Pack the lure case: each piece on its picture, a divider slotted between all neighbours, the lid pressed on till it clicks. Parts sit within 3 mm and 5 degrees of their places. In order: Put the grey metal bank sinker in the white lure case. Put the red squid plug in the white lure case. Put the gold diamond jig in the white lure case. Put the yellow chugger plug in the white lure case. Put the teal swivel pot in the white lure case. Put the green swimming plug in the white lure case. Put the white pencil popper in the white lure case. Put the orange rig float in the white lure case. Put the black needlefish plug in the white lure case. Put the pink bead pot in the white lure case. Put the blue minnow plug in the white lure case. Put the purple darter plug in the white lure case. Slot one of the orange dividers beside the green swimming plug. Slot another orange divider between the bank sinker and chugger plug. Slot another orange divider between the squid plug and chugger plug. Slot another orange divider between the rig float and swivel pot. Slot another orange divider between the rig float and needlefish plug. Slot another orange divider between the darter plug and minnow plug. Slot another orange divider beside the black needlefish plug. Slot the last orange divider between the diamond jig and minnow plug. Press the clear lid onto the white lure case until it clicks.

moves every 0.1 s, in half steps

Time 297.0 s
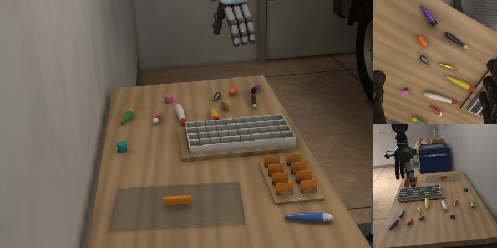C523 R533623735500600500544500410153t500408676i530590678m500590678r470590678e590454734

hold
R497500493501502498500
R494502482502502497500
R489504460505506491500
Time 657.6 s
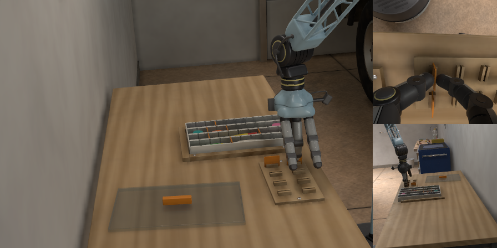C523 R562672597500600490504490401001t500487676i530624658m500511678r470624658e611517543

R500500500t500502499m500497498
R500490500t500503498i500497503m500494497r500497503
R499474502500502500500i500494505r500494505
R498452511500508500500t500504498i500493506m500493497r500493505e500454507
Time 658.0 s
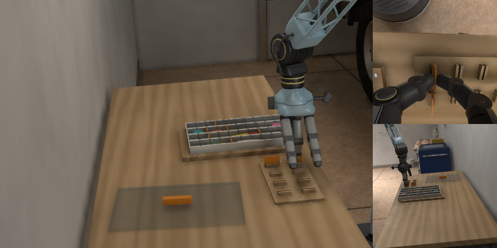C523 R562670597500600490504490401000t500488676i530621660m500510678r470621660e611515543

R496438526500518500500t500504499i500494505r500494505e492442514
R490446558500544500500i500494504r500493505e461448525
R485464589500570500500i500496503m500493498r500493505e425464538
R478484616501588498500r500496502e393480552
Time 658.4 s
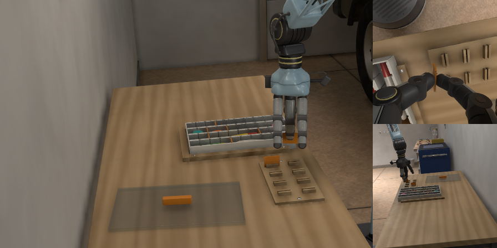C523 R560659608497600491475490404000t500488676i530614666m500510678r470612667e604505548

R476492624500596500500i500495503r500496502e382492561
R479500626500598500500i500496502r500496502e379500571
R480504624500596500500i500497502r500495503e378498580
R479510618500594500500i500496502e381498587
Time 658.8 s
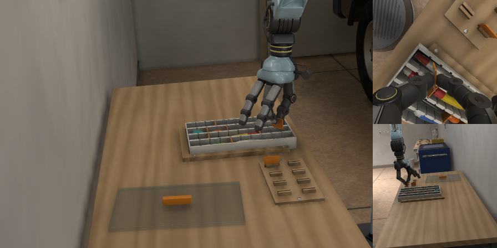C523 R556659633492599494419490442000t500488676i530610668m500510678r470607670e579504562

R479514614501590498500e390502592
R485514589501570498500
R490510562502548501500
R495506532502524501500
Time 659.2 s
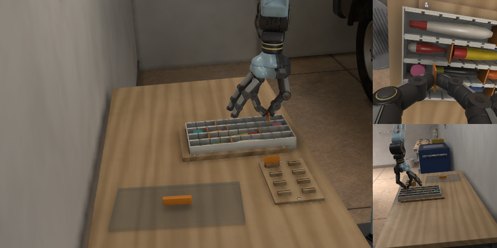C523 R552662652490600499401490490000t500488676i530606670m500510678r470605671e560504578

R498502511500508500500
hold
hold
R501510498500500500500
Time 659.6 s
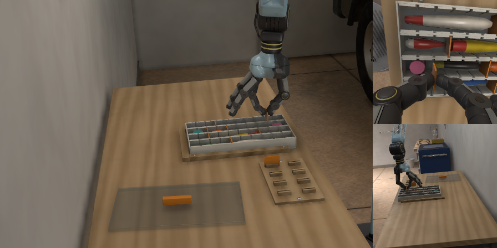C523 R552662654490600499401490494000t500488676i530606670m500510678r470605671e558504580

R499522497497502501500
R498530499e492536498
R499528502t500503499m500495498
R502520501t500501499m500498499
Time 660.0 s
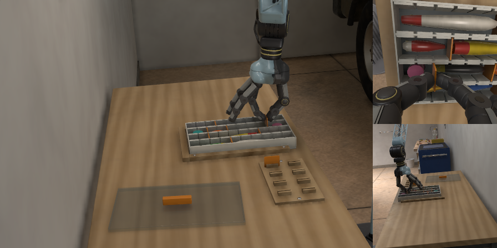C523 R552667654490599498401490495000t500488676i530606670m500510678r470605671e557510580

R500510500t500499500m500501500
R498504499
R500502500t500499500m500501500
Rt500499500m500501500
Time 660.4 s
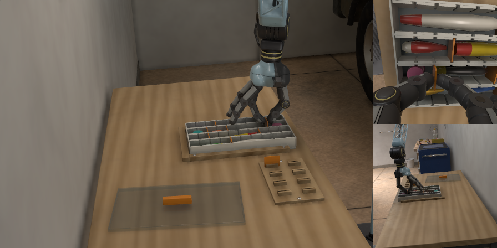C523 R552669654490599498401490495001t500487676i530606670m500511679r470605671e557511580

Rt500496500m500503500
Rt500494500i500506496m500505500r500506496
Rt500495500i500512492r500512492
Rt500497500i500513491r500514491
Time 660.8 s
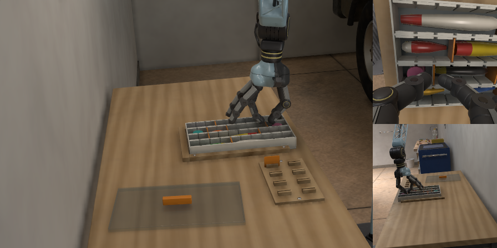C523 R552669654490599498401490495010t500482676i530611667m500515679r470610668e557512580

Ri500511492r500511492
Ri500508494r500508494
R500490500i500505496
R500476496500498500500i500503498m500500499r500505496
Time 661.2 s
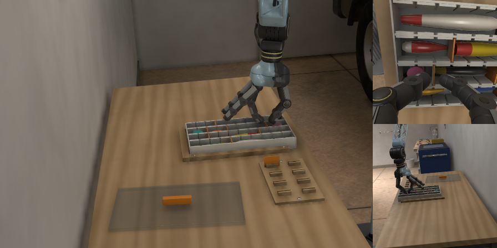C523 R552668654490599498401490495012t500481676i530623658m500516679r470621661e557511580

R498464480500484500500r500504496
R497460458500466500500e544462463
R494472426500442500500e569474434
R493488397502422501500i500502498e589494421
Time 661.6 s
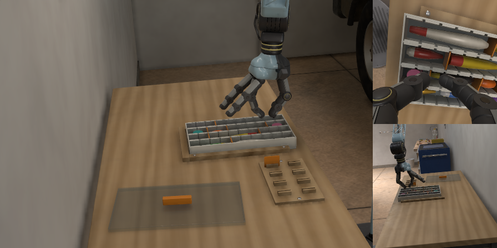C523 R551661645491599496404490472012t500481676i530623659m500516678r470624657e565504573

R491500382502410501500e599504415
R491502377500406500500e600506421
R489502376500404500500e596504432
R488504378500406500500e589506442
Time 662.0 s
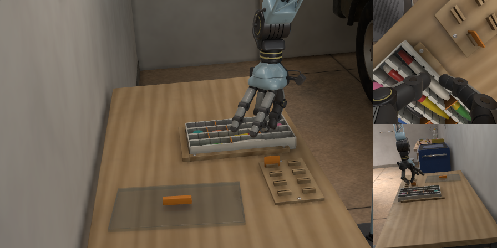C523 R549661620495600492442490419012t500481676i530623659m500516678r470625657e585505557

R490508383500410500500e581512452
R491516393500418500500e570520459
R493530420499440502500
R497540451499464502500
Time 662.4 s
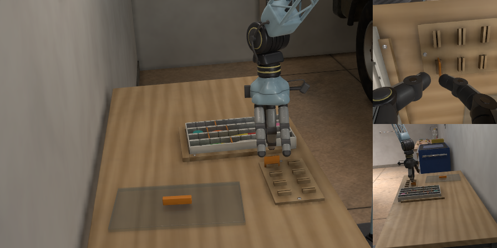C523 R547664598500600491496491401012t500481676i530623659m500516678r470625657e600508549

R498540480499484502500
R499528494
R499518502
R501512503
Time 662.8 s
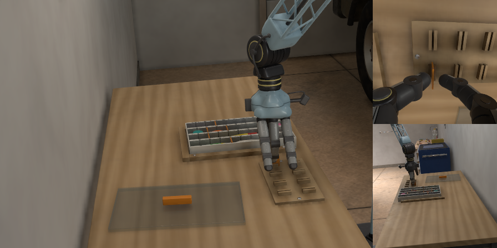C523 R547671596500600491503491400012t500481676i530623659m500516678r470625657e600514548

hold
hold
hold
Rt500504500i500502498m500497500
R499500502500498500500t500506500m500496500
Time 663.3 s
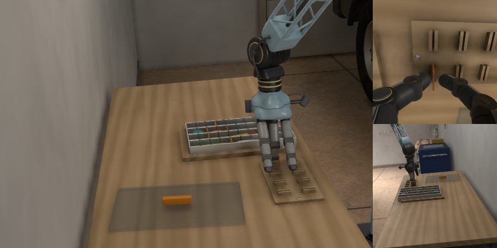C523 R547672596500600490503490401011t500482676i530623659m500516678r470625657e600515548

R499502502m500496500
R500504500t500506500m500495500
R502504501t500506500m500495500
Rt500502500m500495500
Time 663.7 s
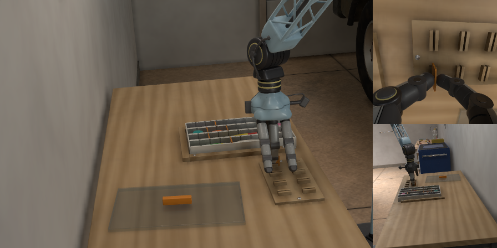C523 R547672596500600490504490401000t500488676i530622659m500511678r470625657e599516548

R500490500t500502499m500498499
R500474500t500504498i500500499m500494497r500496504e506480501
R499452509500506500500i500497503r500493506e507460504
R499440521500514500500t500505498i500495504m500493497r500493506e500446512
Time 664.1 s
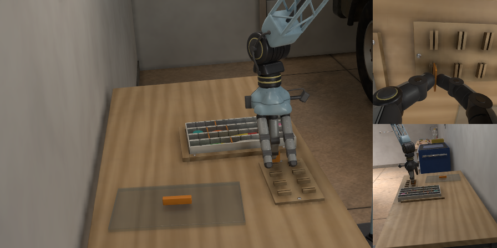C523 R547667597500600490502490400000t500489676i530619662m500510678r470622659e600511548

R496446552500534500500i500496503r500492506e477450521
R494464583501554498500r500492506e453468530
R493480611501570498500i500495503r500492506e427484542
R493492622500578500500i500495503r500493505e412494552
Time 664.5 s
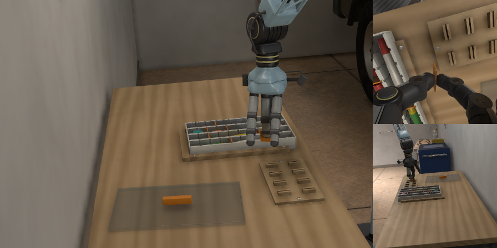C523 R546659612497600491468491406000t500489676i530614665m500510678r470612667e592504554

R494498628500582500500i500495504r500495503e405500559
R494500628500584500500i500494504e403502567
R492502627500584500500i500496503r500498501e403506574
R493504625501582498500i500501499r500498501e403504581
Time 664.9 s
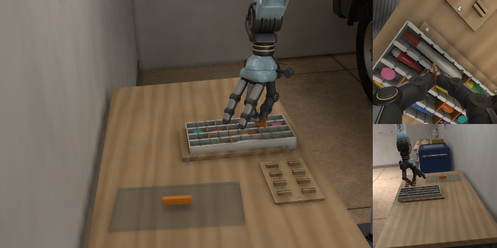C523 R545659638492599494420490440000t500489676i530607670m500510678r470607670e572504567

R494510621501578498500i500501499e406506588
R495514612502572501500e415508589
R496514587502556501500e437512572
R497508555500536500500i500497501e461506544
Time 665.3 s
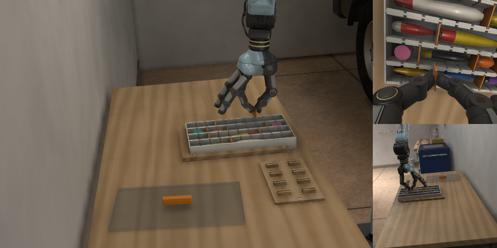C523 R544661661490600498401490487000t500489676i530608669m500510678r470606671e554506585

R497504524500516500500e482504522
hold
R500500500502500501500
hold
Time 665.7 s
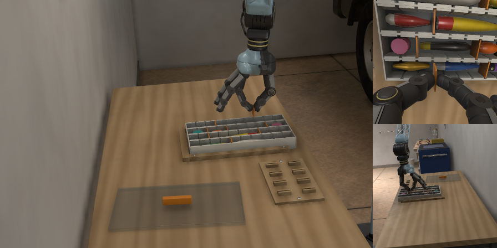C523 R543662664490600499401490494000t500489676i530605670m500510678r470606671e552506588

hold
R500508500501500498500
R502518501
R503528499
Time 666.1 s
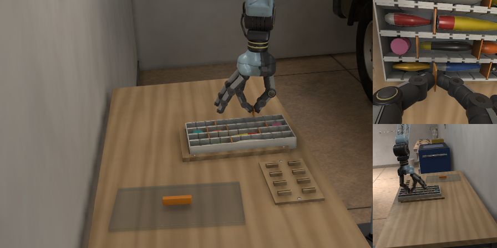C523 R543663664491600500401491494000t500489676i530605670m500510678r470606671e551508588

R503534499
R502532501
R502524501t500503499m500495498
R500516500502500501500t500501500m500498500e502522492
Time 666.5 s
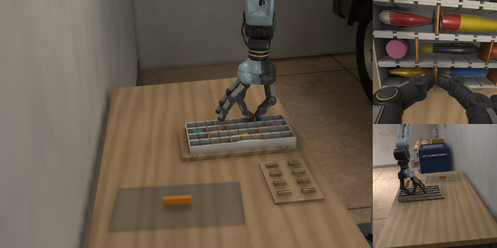C523 R544670664491600500401491494000t500489676i530605670m500510678r470606671e550514588

R500508500t500499500m500501500e505512489
R500504500e502508497
R502504501t500499500e499506502
Rt500499500m500501500e499504502
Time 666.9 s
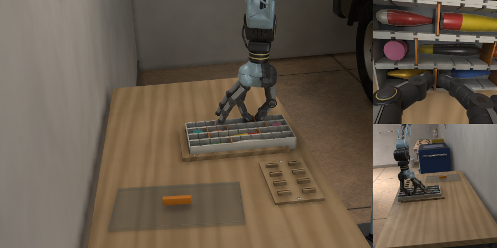C523 R544671664490600501401490494001t500487676i530605670m500512678r470606671e550516587

R500500500t500497500m500503500
Rt500493500i500506496m500506500r500506496
Rt500494500i500511493m500504500r500512492
Ri500512492r500514490
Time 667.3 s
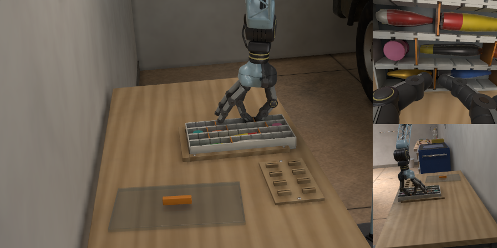C523 R544671664490600501401490494011t500483676i530610667m500516678r470611667e550516587

Ri500510493r500512491
R500496500i500508494r500508494
R500476500i500507495r500505496e504478500
R500456500e509456501
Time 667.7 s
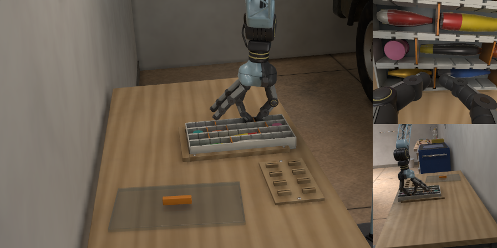C523 R544670664490600501401490494013t500481676i530622659m500517678r470624658e551514587

R500444500i500502498e512442500
R500448500e511444505
R500466500e507462504
R500488500e502486504
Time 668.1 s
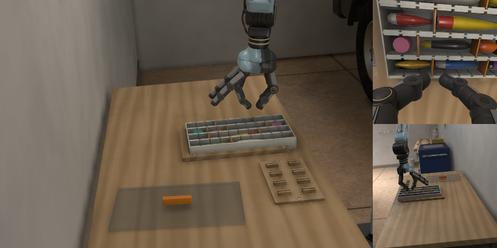C523 R544660664490600500401490494013t500481676i530624657m500517678r470624657e553504587

Re500498500
hold
hold
Rt500490504i500496504m500511504r500496504
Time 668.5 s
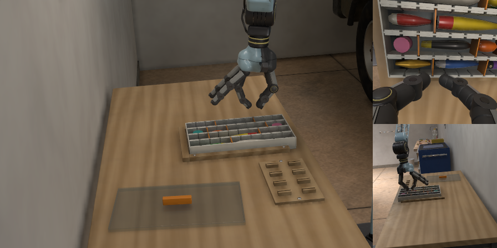C523 R544659664490600501401490494013t500481677i530624657m500517678r470624657e553504587

Rt500470507i500485512m500534507r500485511
Rt500442503i500474517m500549504r500476516
Rt500440498i500474516m500559497r500474516
Rt500451492i500480510m500543493r500480510
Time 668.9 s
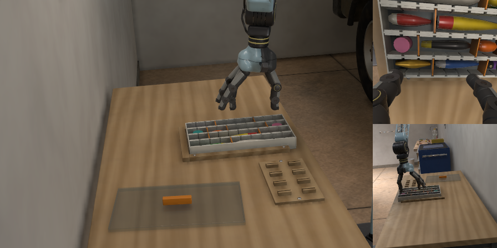C523 R544660664490600501401490494124t500426682i530599675m500574683r470599674e553504587

Ri500489505m500526493
Rt500486495r500494502
Rt500494498r500498501
R499500497t500500499i500497501m500499500r500497501
